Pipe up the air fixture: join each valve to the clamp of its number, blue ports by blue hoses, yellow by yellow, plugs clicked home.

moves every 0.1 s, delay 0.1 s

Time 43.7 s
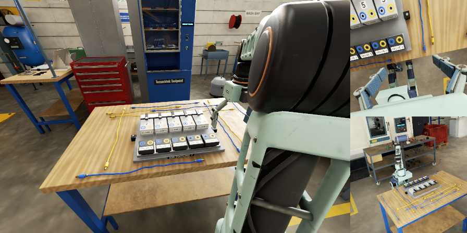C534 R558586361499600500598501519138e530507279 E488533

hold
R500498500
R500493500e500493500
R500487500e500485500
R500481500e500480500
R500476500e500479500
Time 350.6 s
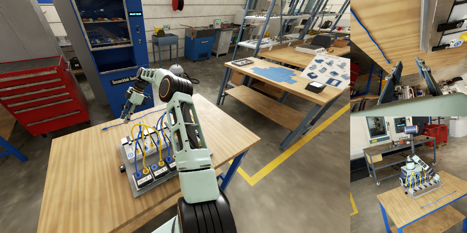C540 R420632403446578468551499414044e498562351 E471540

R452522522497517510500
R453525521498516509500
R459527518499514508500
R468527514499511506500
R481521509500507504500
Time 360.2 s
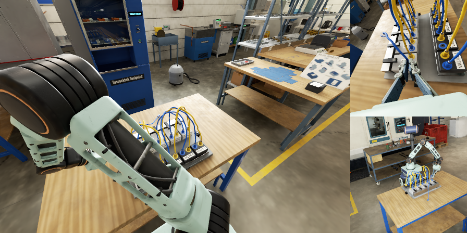C540 R441637345550566556570508429005e461524288 E471540

hold
hold
hold
hold
hold
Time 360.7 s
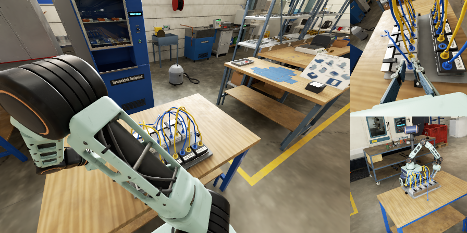C540 R441637345550566556570508429021e460524288 E471540

hold
hold
hold
hold
hold
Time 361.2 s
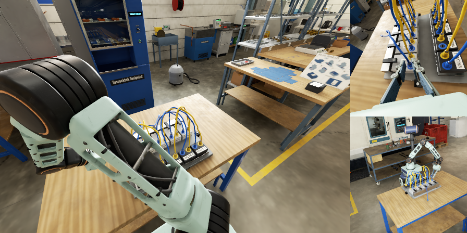C540 R441637345550566556570508429021e460524288 E471540

R496496496
R491491490
R484484482499500499500
R479479478497499498500
R477479484497495497500
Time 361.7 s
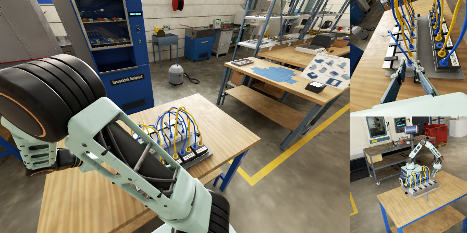C540 R436632339551566556570506429021e461523285 E471540

R479485497496490498500
R482491512495487500500
R486495525493486502500
R490497531493486503500
R493497531494486504500
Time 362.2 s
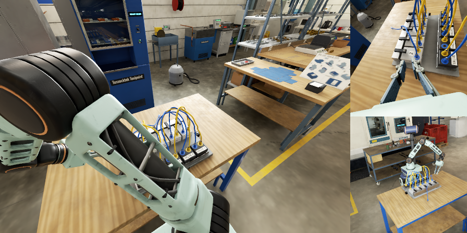C540 R427626342541570558582500443021e464521286 E471540

R494497523496490503500
R495497513
R496499505500499500500
hold
hold
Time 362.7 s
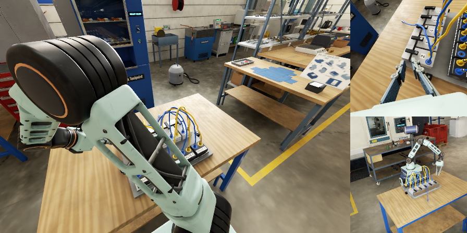C540 R424624353530576558589500455021e469519289 E471540

hold
hold
B500503500
B499508500
B497513500
B496518500
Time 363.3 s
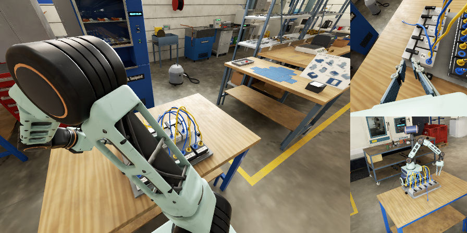C540 R424625353530575559589500455021e468519289 E471540

B496523500
B495526500
B495530500
B494533500
B494534499
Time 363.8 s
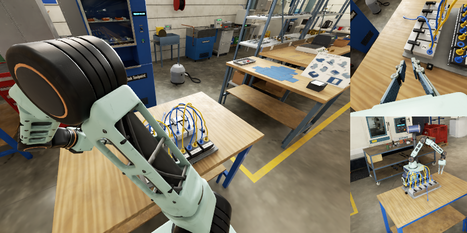C540 R424624353530575559589500455021e467519288 E471540

B493536499
B493536500
B493536500
B494534500
B494532500
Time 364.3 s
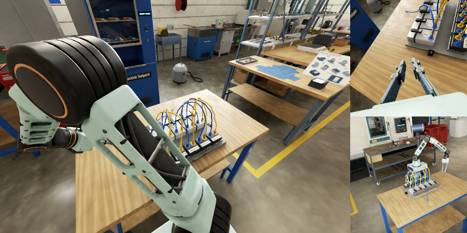C540 R424624353530575559589500455021e467519288 E471540

B495530500
B495527500
B496523500
B496519500
B497514500
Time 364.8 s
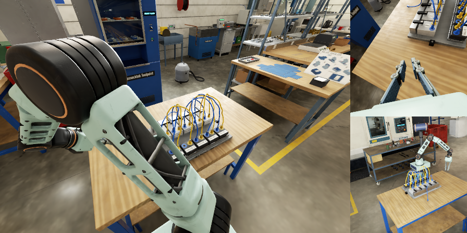C540 R424624353530575559589500455021e468519289 E471540

B499508500
hold
hold
hold
hold
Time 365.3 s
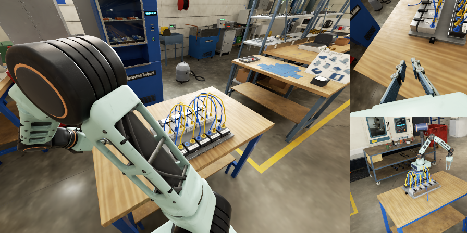C540 R424625353530575559589500455021e469519289 E471540

hold
R503496505498497501500
R507493510496493502500
R509493514491486503500
R507496514486480504500
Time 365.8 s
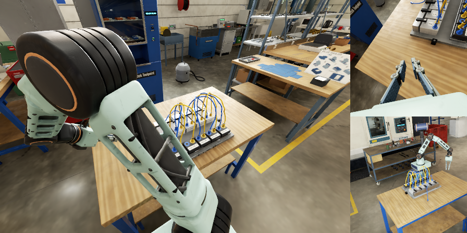C540 R426623355524579557592500462021e473516290 E471540

R506499514484476504500
R506501513483475503523
R505503514483474501500
R505504516484473499500
R506506517484473497500
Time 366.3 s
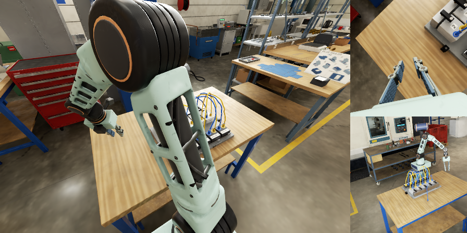C540 R429623363498594535600500506039e490511295 E471540

R508506518485473496500
R512507521486473495500
R516507524487472494500
R521508529489472493500
R527508534491472492500
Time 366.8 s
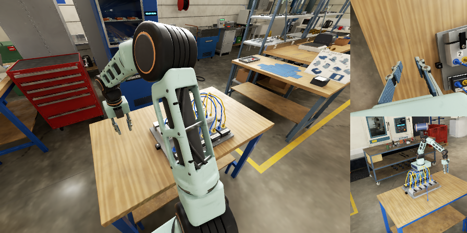C540 R435626374496600506584500555044e495518313 E471540

R532508540492471492500
R535508543494471492500
R538508546495470492500
R538507547496470491500e503533530
R538507547498470491500
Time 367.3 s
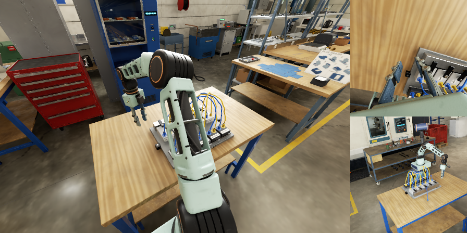C540 R456630400512599494537501593044e497537337 E471540

R537507547499470491500
R534506545500470491500
R533507544501471490500
R532506544502471490500
R531506544503470490500
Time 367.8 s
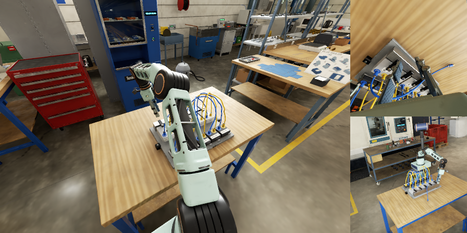C540 R475634424529596504483501599044e497552346 E471540

R532507543504470490500
R532507542505470491500
R532507543507470492500
R532508542508470492500
R533510542508469493500e528494501
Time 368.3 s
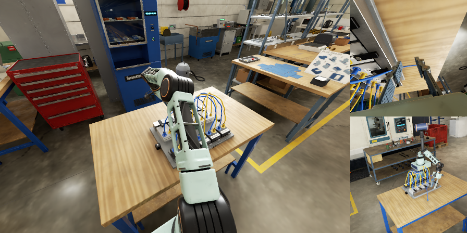C540 R492638445536589528438500578044e501555349 E471540

R532512541508470494500e532498502
R529514538508473495500
R524516533508476497500
R515514522506483498500
R507511511504491499500
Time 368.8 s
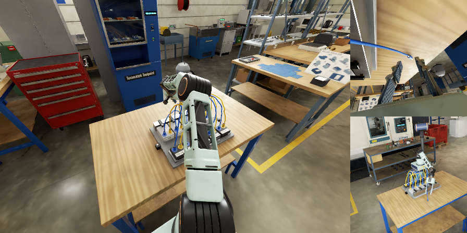C540 R509646465524581553409501541044e516556350 E471540

R500506504502496500500
R500503501
hold
hold
hold
R501508503502497500492
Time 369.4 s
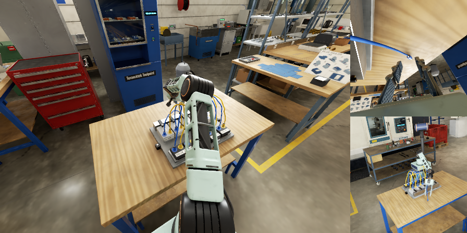C540 R510648466522580556407500536044e518557351 E471540

R503516506505494499484
R505520506505493498500
R502519506505494498500
R501515504503496499500
R500510501
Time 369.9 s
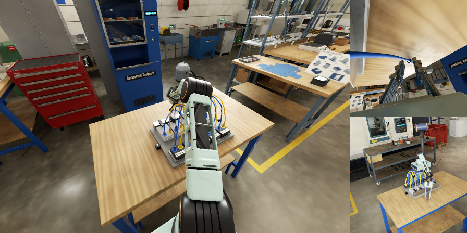C540 R511657469518575564404500526028e518559352 E471540

hold
hold
hold
R500500500500500500483
hold
R500501501
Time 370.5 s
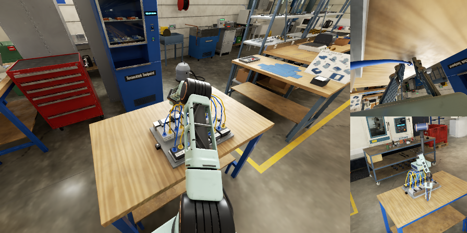C540 R511658469517574565403500526021e518561352 E471540

hold
R501501502
R502500504
R502500504500500500489
R500500503
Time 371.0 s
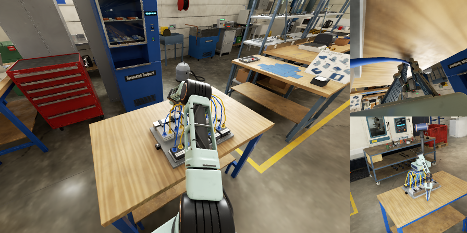C540 R512659471517574565403500526011e518562353 E471540

hold
hold
hold
hold
R500492499
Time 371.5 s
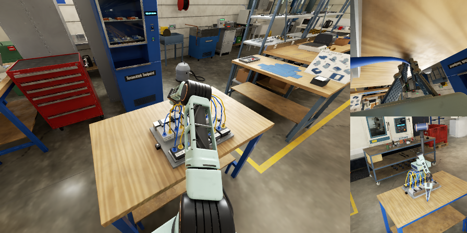C540 R512659471517574565403500526009e518563353 E471540

R501481498500501500500
R504465495499504501500
R507454490497506501500
R510448483496509501500
R512448479495511502500e509470484
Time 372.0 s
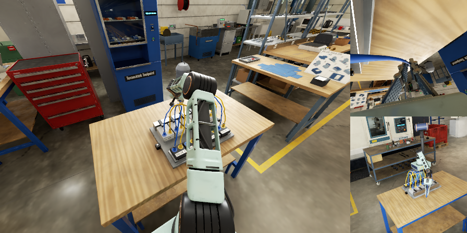C540 R514639467522576561406500534009e520550347 E471540

R513449477494512502500e509474484
R515450474494513503500
R515451472494514503500
R516452470493514504500
R517453468492515505500
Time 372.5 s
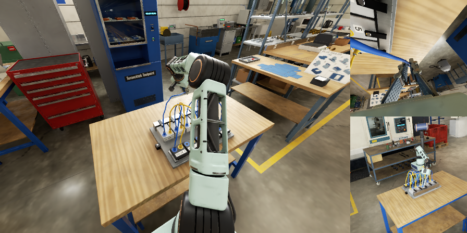C540 R521615454529583548415500553009e523539340 E471540

R518455466492516505500
R517458464492516506500
R518459462492516507500
R519462459492515508500
R520466456492516509500
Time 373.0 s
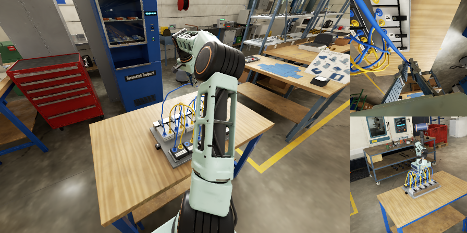C540 R530591434530591528433499574009e526529330 E471540

R520471452492516510500
R519477450492515511500
R518483446491515513500e518484472
R517488444491515514500e518484469
R517496444492515515500e514483465
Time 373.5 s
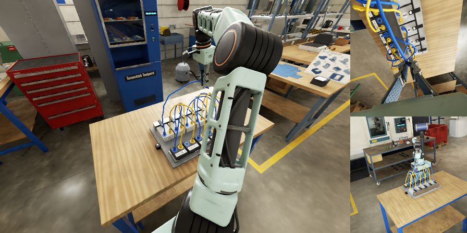C540 R540578404513599507459499591009e534517313 E471540

R514502443493515516500e510483462
R511509444494515517500
R508516444494516518500
R504524448495516519500
R499531452497518520500
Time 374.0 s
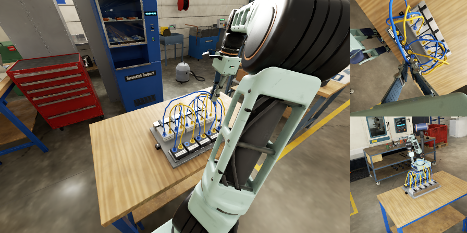C540 R545584374481598498487499599009e536508292 E471540

R491538460499520520500
R483543469500521519500
R476546481501522517500
R472547492502522515500
R469547501503521513500
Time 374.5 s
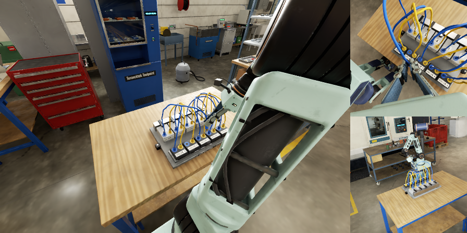C540 R534608361450586514527500596009e533506283 E471540

R468545507504519510500
R470543509503516507500
R474537510503512505500
R483527508502507503500
R492518505e514506507
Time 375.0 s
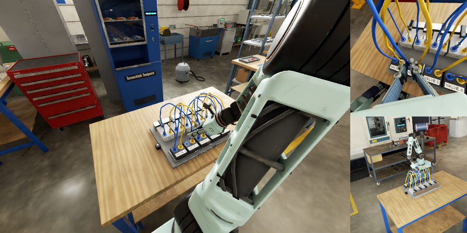C540 R520628364445578532551501586009e539508287 E471540

R497508502e509504503
R499503501
hold
R500500500
hold
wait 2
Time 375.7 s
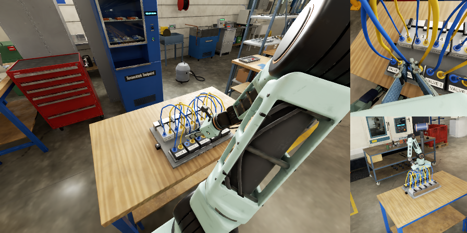C540 R519631365446577532551500586009e543509289 E471540

R498504499
R496507499
R497507500
R499505500
R500504500
R500504500
